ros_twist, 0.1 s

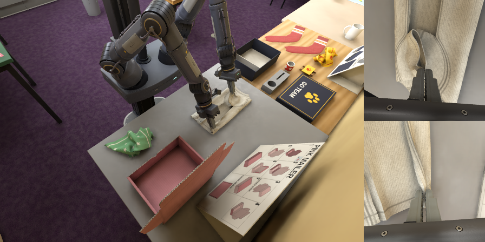R 534 -14 33, 52 0 -85, 85 0 52, 4. L 464 221 57, 47 -1 -88, -88 1 -47, 2. Base. Camera 784 -478 832, -39 39 -83, 69 73 2

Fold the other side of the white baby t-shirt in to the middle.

right_twist: {linear: {x: -0.003, y: 0.005, z: -0.010}, angular: {x: -0.07, y: -0.21, z: -0.07}}
right_gripper: {position: 0.007}
left_twist: {linear: {x: -0.038, y: -0.009, z: -0.049}, angular: {x: 0.00, y: -0.20, z: 0.00}}
left_gripper: {position: 0.000}
cmd_vel: {linear: {x: 0.000, y: 0.000}, angular: {z: 0.00}}
